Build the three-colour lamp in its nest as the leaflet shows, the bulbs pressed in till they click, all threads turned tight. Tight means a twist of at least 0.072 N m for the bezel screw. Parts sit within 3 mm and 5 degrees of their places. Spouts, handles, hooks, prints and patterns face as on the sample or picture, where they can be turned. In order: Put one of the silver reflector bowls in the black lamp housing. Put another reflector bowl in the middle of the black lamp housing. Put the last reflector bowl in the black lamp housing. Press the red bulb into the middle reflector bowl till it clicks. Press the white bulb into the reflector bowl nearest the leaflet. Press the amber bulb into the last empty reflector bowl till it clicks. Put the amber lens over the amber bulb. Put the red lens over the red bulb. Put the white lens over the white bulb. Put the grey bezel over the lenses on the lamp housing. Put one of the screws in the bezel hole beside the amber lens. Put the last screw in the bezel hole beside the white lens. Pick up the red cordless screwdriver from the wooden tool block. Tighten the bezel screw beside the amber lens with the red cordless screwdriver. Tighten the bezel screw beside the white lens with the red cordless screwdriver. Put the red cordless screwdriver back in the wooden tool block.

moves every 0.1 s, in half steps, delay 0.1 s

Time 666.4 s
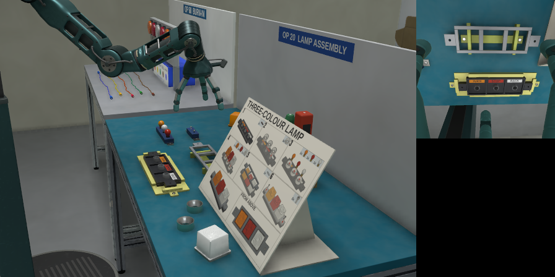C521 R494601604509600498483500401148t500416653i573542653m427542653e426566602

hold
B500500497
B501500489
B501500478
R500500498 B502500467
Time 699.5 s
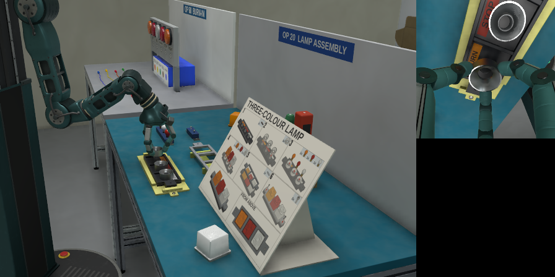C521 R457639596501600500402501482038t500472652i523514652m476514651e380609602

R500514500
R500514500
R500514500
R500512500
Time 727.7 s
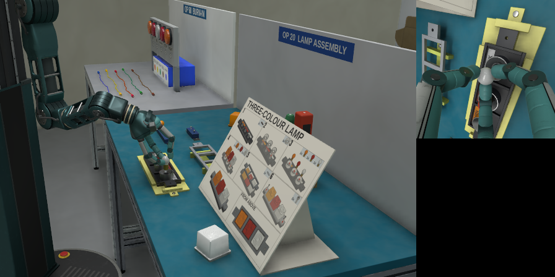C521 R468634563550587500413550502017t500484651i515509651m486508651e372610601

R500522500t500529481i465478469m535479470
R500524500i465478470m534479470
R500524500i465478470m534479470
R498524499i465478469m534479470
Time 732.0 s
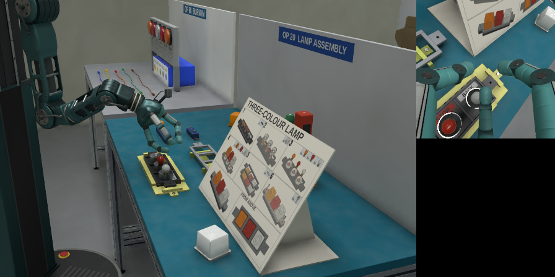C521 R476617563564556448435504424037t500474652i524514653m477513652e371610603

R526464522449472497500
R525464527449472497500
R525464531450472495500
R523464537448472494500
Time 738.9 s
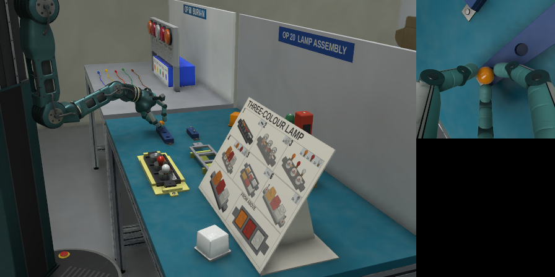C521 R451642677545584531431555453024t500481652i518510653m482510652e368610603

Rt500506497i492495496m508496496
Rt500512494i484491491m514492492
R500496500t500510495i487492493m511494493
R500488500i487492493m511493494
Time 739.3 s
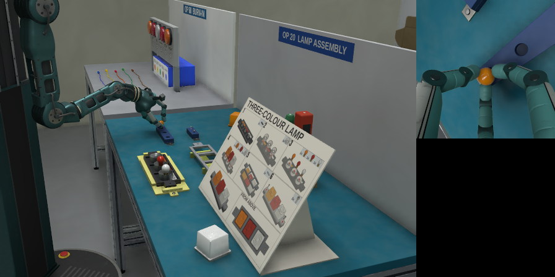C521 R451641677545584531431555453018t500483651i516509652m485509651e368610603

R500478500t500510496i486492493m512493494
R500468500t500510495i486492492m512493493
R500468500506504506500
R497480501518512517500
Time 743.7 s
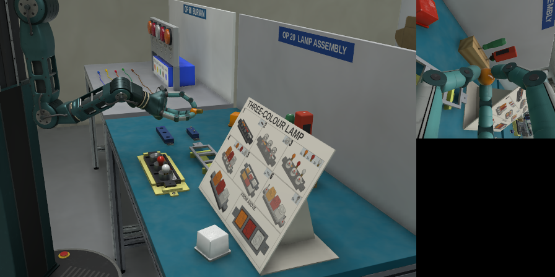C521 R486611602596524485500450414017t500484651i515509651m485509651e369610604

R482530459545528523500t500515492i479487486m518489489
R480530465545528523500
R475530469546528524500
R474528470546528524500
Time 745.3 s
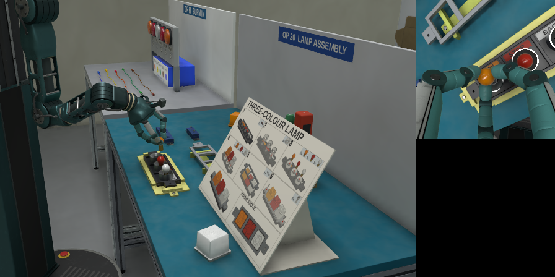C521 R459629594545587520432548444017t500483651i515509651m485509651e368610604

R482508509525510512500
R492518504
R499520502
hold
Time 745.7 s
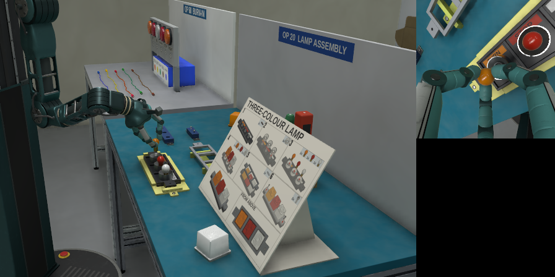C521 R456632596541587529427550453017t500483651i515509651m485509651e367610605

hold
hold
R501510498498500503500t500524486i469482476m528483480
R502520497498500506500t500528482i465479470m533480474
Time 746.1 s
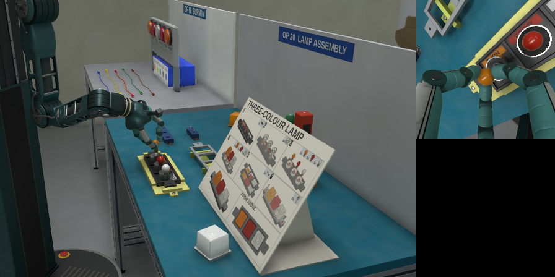C521 R456633596540587528427549452017t500484651i515509651m485508651e367610605

R501522498i464479469m533480473
R500522500499500502500t500523486i469482476m527483480
R500524500t500520489i473484481m523486485
R500524500
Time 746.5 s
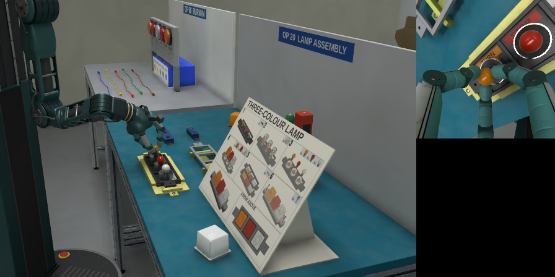C521 R456638595538588527426547452017t500484651i515509651m486508651e367610605

R500524500m523486484
R500524500
R500530500t500523486i470482477m527484480
R500536500t500526483i468481474m531482475
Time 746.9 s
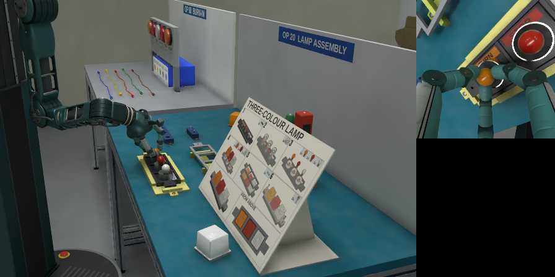C521 R456640596540587528427549452017t500483651i515508651m486508650e366610606

R500536500t500529481i465480471m534481472
R500532500
R500516500
R500500500
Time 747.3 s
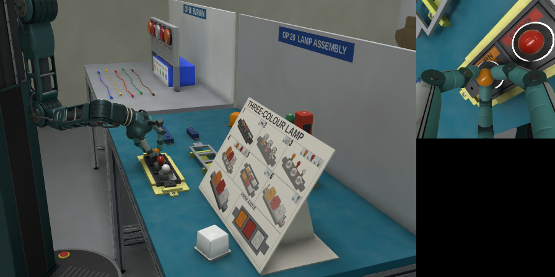C521 R456640596540587527427549452016t500483650i514508650m486508650e366610606

R501498498
R500498500
hold
hold
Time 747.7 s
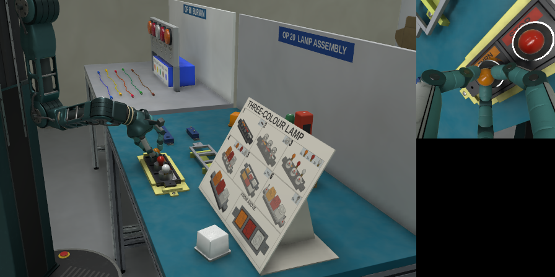C521 R456640596539588527426547452016t500484650i515508651m486508650e366610606

hold
Rt500522487i472484479m527484480
Rt500508497i489494495m510494495
Rt500499500i500500501m500500501
Rt500499500i501500500m499500500
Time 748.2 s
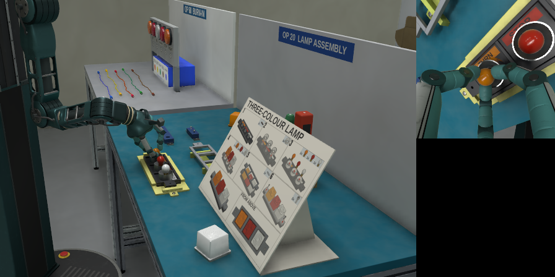C521 R456640596539588527426547452018t500483651i515509651m485509651e366610606

Rt500498499i501501499m499501499
Rt500498499i501501499m499501499
Rt500494500i505503500m495503500
Rt500487501i513507501m487507501
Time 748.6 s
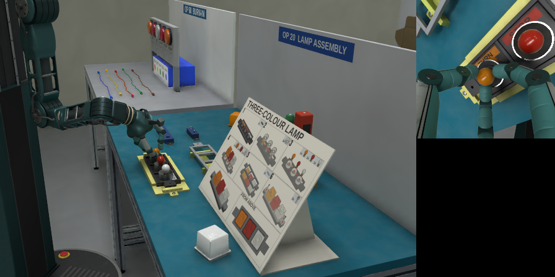C521 R456640596538588527426547452024t500479650i518510651m483510651e366610605

Rt500482502i516509501m483510501
Rt500480501i522512501m480511501
Rt500485501i524514501m485509501
Ri512507500m492505500
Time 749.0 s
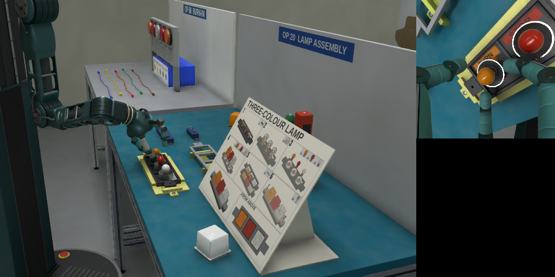C521 R456640596538588527426547452069t500458652i538522652m463521652e366610605

Ri503502500m497502500
R501500498
R499498497i501500501
R496490495
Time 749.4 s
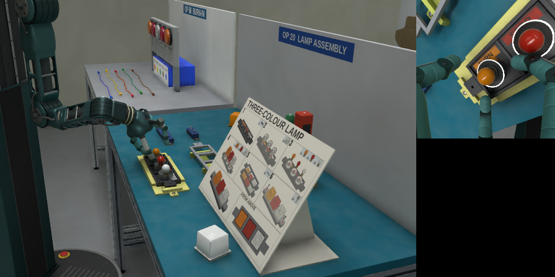C521 R456639596538588527426547452075t500454652i540523652m460523652e366610605

R493482493
R487470491i501501501
R484462494498498499500
R494462527491494496500i499500500
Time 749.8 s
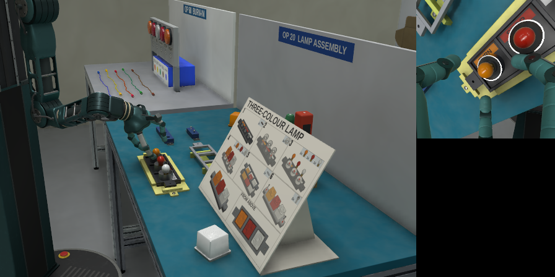C521 R454633594539588527426547451076t500454652i541524653m460523652e366610606

R503466567478490493500
R506474598470488487500
R507480615469486482500
R508486621473482475500
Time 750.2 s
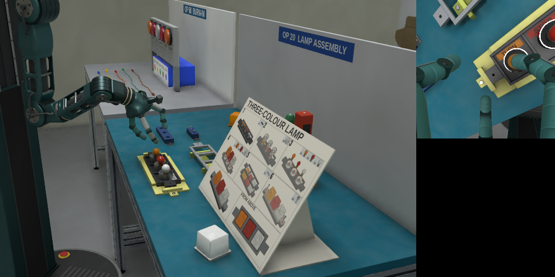C521 R455627613545588513435542437075t500454652i540523653m460523652e358609606

R510488622480478472500
R510492622488474475500
R510494625493468478500
R513496624497466483500
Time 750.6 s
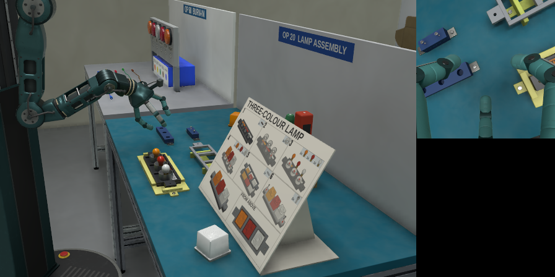C521 R458625639558580513457544421075t500454652i540523653m460523652e357609600

R514496625499464490500
R514496625499464497500
R514498625495464504500
R514498625483468510500
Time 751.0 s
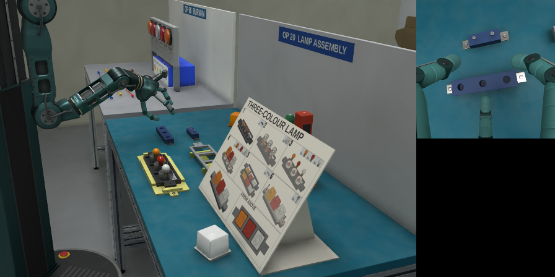C521 R460624667556579525480543412075t500454652i540523653m460523652e372610605

R514498625476472515500
R515498628467476517500
R515498628461480519500
R512498622457484517500
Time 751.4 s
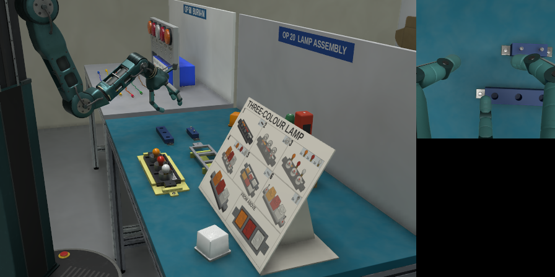C521 R463624694542590513493518402075t500454652i540523653m460523652e394603628

R511498609457486514500
R508500595462488510500
R509502580468490508500
R508506560478492504500
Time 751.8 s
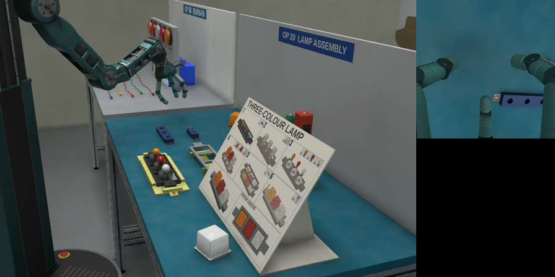C521 R465624717534593487503485401075t500454652i540523653m460523652e407584653

R505508542487494501500
R504518519496496499500
R502522504500498500500
R501516498
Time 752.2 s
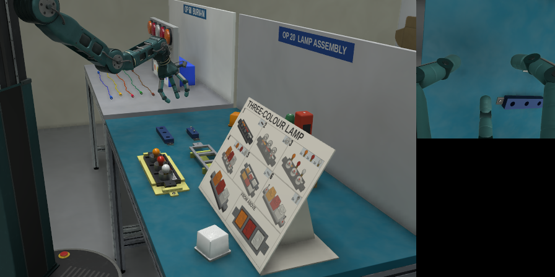C521 R466628720534593483505481402075t500454652i540523653m460523652e409576659

R501506498
hold
hold
hold
B507500500
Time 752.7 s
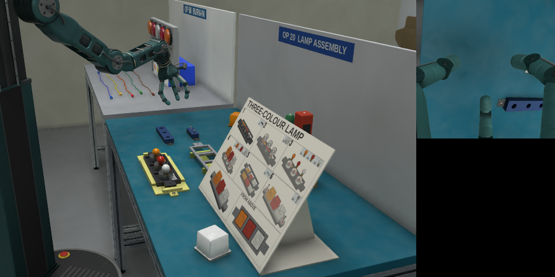C521 R466628720534593484505481402075t500454652i540523653m460523652e409577659

B518500500
B531500500
B542500500
B551500500
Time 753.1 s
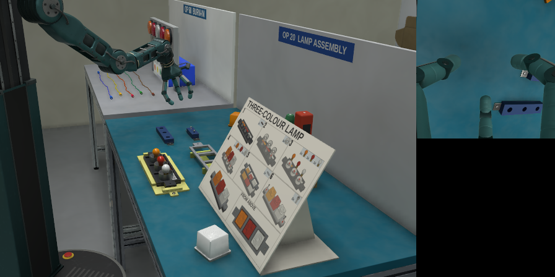C521 R474628718534593484505481402075t500454652i540523653m460523652e420577656

B558500500
B562500500
B564500500
B561500500
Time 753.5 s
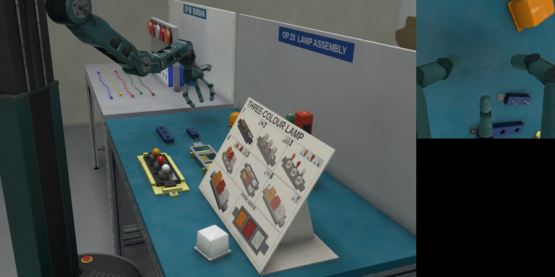C521 R500628711534593484505481402075t500454652i540523653m460523652e446577648

B557500500
B551500500
B541500501
B530500501
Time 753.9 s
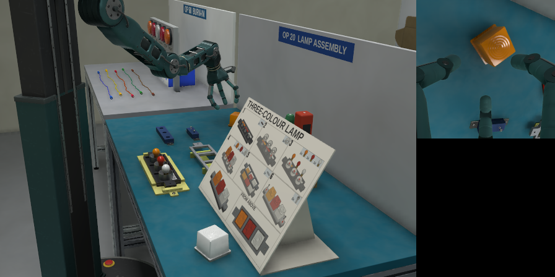C521 R525629704533593484505481402075t500454652i540523653m460523652e467577642

B518500500
hold
hold
R497522501 B500500500
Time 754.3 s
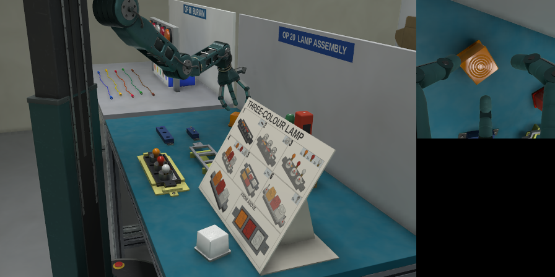C521 R530629702533593484505481402075t500454652i540523653m460523652e472577641

R503548499
R509560497
R509554497
R504542498
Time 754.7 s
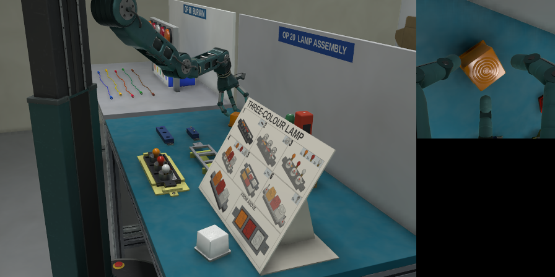C521 R530638702534593484505481402075t500454652i540523653m460523652e473576641

R501528498
R501514498
hold
hold
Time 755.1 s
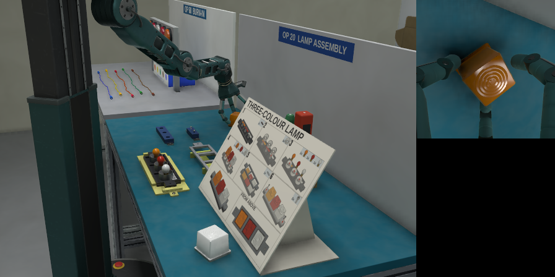C521 R531644702534593484505481402075t500454652i540523653m460523652e474575642

hold
Rt500503500i497498500m502499500
Rt500505500i493496500m507496500
Rt500505500i495497500m508495500
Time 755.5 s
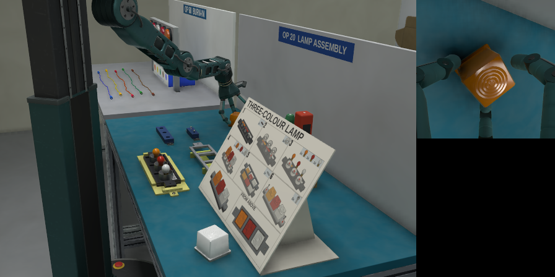C521 R531644702534593484505481402073t500455653i539523653m461523652e474575642

Rt500505500i495497500m504498500
Rt500505500i496497500m504498500
Rt500506499i492496498m507496499
Rt500518494i477487491m524486491
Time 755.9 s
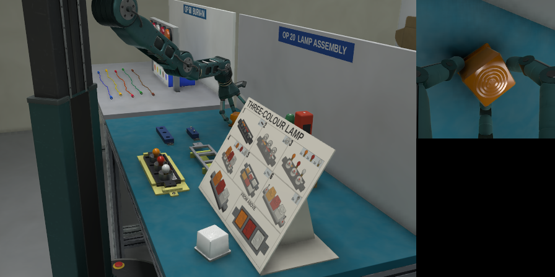C521 R531644702534593484505481402062t500460653i533519653m466520652e473575642

Rt500529488i465480481m537479481
R500496500t500528489i468482483m534480482
R500482500t500524492i473485488m530483486
R499466497500502500500t500521493i477487491m527484488
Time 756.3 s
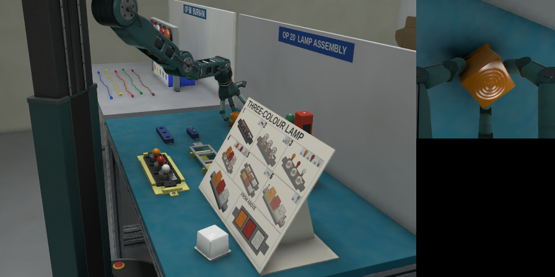C521 R531643702534593484505481402056t500462652i529517651m468519652e473575641

R497458483500506500500t500519494i479488492m525485489
R493456464500510500500t500518494i480489493m524486490
R487460433500514500500t500517495i481490493m523486491
R482466408500518500500i482490493m523486491
